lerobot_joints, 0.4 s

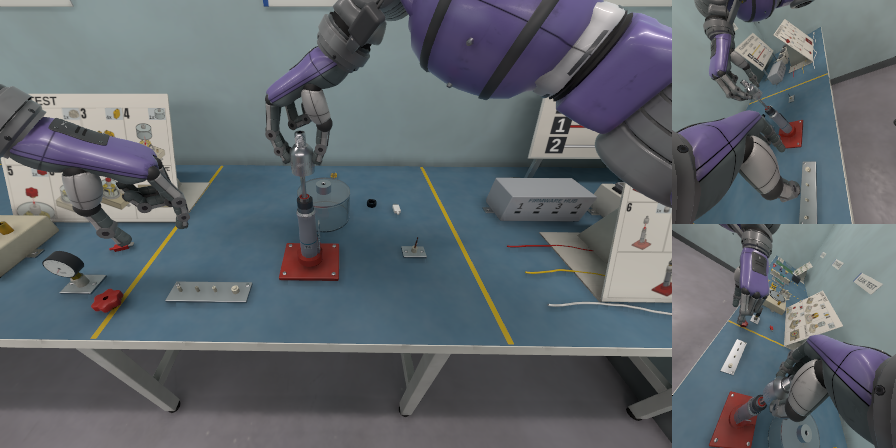R joints 134 19 -77 75 105 -72 -16, 568 55 249, 0 0 -100, 28 96 0, 29, tips 15 21 124, 24 66 125, 6 65 125, -10 43 56. L joints 142 77 -90 116 114 -69 -21, 450 235 203, 0 1 -100, -49 87 0, 32, tips 15 -14 124, 15 -79 126, 6 -44 74, -10 -40 65. Torso joints 308. Base. Head 0 40. Camera 202 0 418, 77 0 -64, 0 -100 0
{"right_j1.pos": 134.4, "right_j2.pos": 19.0, "right_j3.pos": -77.4, "right_j4.pos": 75.2, "right_j5.pos": 105.5, "right_j6.pos": -71.9, "right_j7.pos": -15.9, "right_grip.pos": 31, "right_thumb_x.pos": 15.2, "right_thumb_y.pos": 21.2, "right_thumb_z.pos": 124.2, "right_index_x.pos": 23.8, "right_index_y.pos": 65.9, "right_index_z.pos": 125.2, "right_middle_x.pos": 5.9, "right_middle_y.pos": 65.2, "right_middle_z.pos": 125.1, "right_ring_x.pos": -10.1, "right_ring_y.pos": 43.1, "right_ring_z.pos": 56.4, "left_j1.pos": 142.0, "left_j2.pos": 76.9, "left_j3.pos": -90.0, "left_j4.pos": 115.5, "left_j5.pos": 114.2, "left_j6.pos": -69.3, "left_j7.pos": -21.4, "left_grip.pos": 33, "left_thumb_x.pos": 14.7, "left_thumb_y.pos": -14.3, "left_thumb_z.pos": 124.4, "left_index_x.pos": 15.0, "left_index_y.pos": -79.1, "left_index_z.pos": 125.6, "left_middle_x.pos": 6.0, "left_middle_y.pos": -43.5, "left_middle_z.pos": 74.3, "left_ring_x.pos": -9.8, "left_ring_y.pos": -40.1, "left_ring_z.pos": 65.5, "t1.pos": 307.6, "forward.pos": 0.0, "left.pos": 0.0, "turn_left.pos": 0.0, "pan.pos": 0.1, "tilt.pos": 40.1}

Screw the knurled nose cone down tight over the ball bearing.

{"right_j1.pos": 132.2, "right_j2.pos": 19.5, "right_j3.pos": -78.0, "right_j4.pos": 76.9, "right_j5.pos": 103.8, "right_j6.pos": -70.1, "right_j7.pos": -15.6, "right_grip.pos": 15, "right_thumb_x.pos": 15.7, "right_thumb_y.pos": 30.9, "right_thumb_z.pos": 122.4, "right_index_x.pos": 22.9, "right_index_y.pos": 61.0, "right_index_z.pos": 123.8, "right_middle_x.pos": 5.9, "right_middle_y.pos": 61.1, "right_middle_z.pos": 123.3, "right_ring_x.pos": -10.0, "right_ring_y.pos": 43.1, "right_ring_z.pos": 56.5, "left_j1.pos": 142.0, "left_j2.pos": 76.8, "left_j3.pos": -90.0, "left_j4.pos": 115.5, "left_j5.pos": 114.2, "left_j6.pos": -69.3, "left_j7.pos": -21.4, "left_grip.pos": 33, "left_thumb_x.pos": 14.4, "left_thumb_y.pos": -14.6, "left_thumb_z.pos": 124.5, "left_index_x.pos": 14.8, "left_index_y.pos": -79.2, "left_index_z.pos": 125.6, "left_middle_x.pos": 6.0, "left_middle_y.pos": -43.5, "left_middle_z.pos": 74.4, "left_ring_x.pos": -9.8, "left_ring_y.pos": -40.1, "left_ring_z.pos": 65.6, "t1.pos": 307.6, "forward.pos": -0.2, "left.pos": -0.2, "turn_left.pos": 0.0, "pan.pos": 0.0, "tilt.pos": 40.0}
